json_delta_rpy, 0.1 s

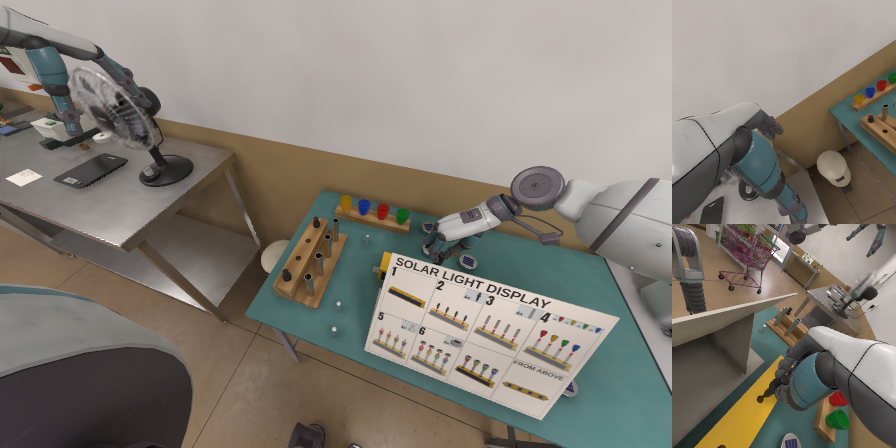R 583 -122 173, 0 3 -100, -29 96 3, 5, tips 21 44 153, 34 75 155, 9 65 152. L 442 627 497, 0 0 -100, -100 -1 0, 119, tips 21 14 152, 30 -130 154, 6 -130 154. Base. Camera 160 27 689, 62 23 -75, 35 -94 0

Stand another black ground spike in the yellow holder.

{"right": {"position": {"x": 0.2, "y": 0.0, "z": -0.5}, "grip": 0.00}}
